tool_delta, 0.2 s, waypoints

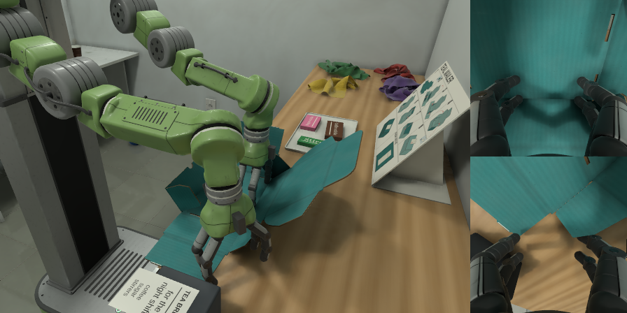R 7 480 423, 12 99 -6, 87 -8 48, 90, tips 18 -53 147, 18 53 147, -18 53 147, -18 -53 147. L 57 500 680, 1 100 0, 40 0 92, 90, tips 19 53 146, 18 -53 146, -18 -53 146, -18 54 146. Base. Camera 1317, 1 51 86, 100 -2 0

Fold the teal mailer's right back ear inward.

R520493486499501494499t500500500i500501500m500501500r500500501 L501501505500501500499t500501500i500501501m500500501r500499500 B500500500
